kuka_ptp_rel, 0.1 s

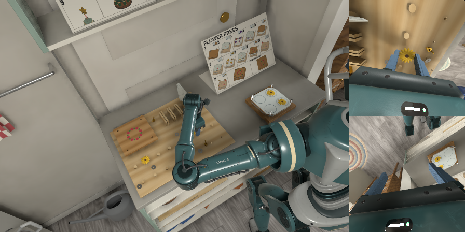R joints 155 51 -110 117 -41 102 -117, 286 -205 321, 0 0 -100, 0 100 0, 110. L joints 120 100 -115 119 -93 96 -50, 310 457 64, 1 0 -100, -94 -34 -1, 40. Torso joints 341. Base. Camera -301 538 980, 62 0 -79, -15 -98 -12

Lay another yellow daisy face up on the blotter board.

L: PTP_REL {A1 -0.92, A2 -4.05, A3 0.17, A4 1.64, A5 1.37, A6 -1.61, A7 5.30}
L: GRIP(38.1)
